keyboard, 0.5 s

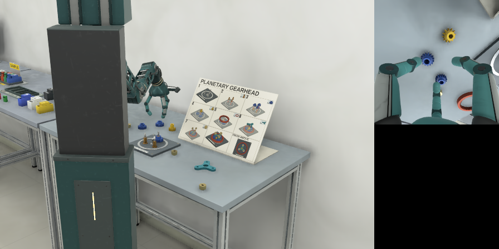R -132 666 2013, 0 100 -2, -55 -1 -83, 73, tips 0 -44 152, 39 22 153, -39 22 152. Base. Camera 745, 0 34 94, 100 -1 0

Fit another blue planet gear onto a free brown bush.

> a1 f21 w21 q1
